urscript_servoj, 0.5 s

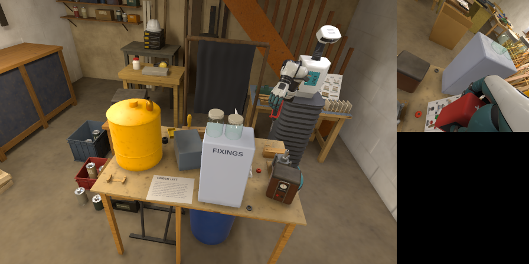R joints 70 3 75 -11 -108 12, 628 -291 450, 0 -1 -100, 93 -37 0, 36, tips 15 22 124, 20 73 125, 4 73 125, -12 64 121, -28 68 109. Torso joints 410. Base. Camera 1838 -522 1038, -80 -15 -57, -22 97 5
servoj([1.2132, 0.0480, 1.3038, -0.2003, -1.8850, 0.2116])
rq_move(160)
set_thumb([0.015, 0.022, 0.124])
set_index([0.020, 0.073, 0.125])
set_middle([0.004, 0.073, 0.125])
set_ring([-0.012, 0.064, 0.121])
set_little([-0.028, 0.068, 0.109])
set_torso([0.410])
set_base([0.000, 0.000, 0.0000])

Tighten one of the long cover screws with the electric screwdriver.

servoj([1.0038, -0.0518, 1.3342, -0.1860, -1.6888, 0.1706])
rq_move(200)
set_thumb([0.018, 0.061, 0.109])
set_index([0.020, 0.047, 0.117])
set_middle([0.005, 0.057, 0.119])
set_ring([-0.013, 0.068, 0.122])
set_little([-0.027, 0.068, 0.109])
set_base([0.000, 0.000, 0.0001])
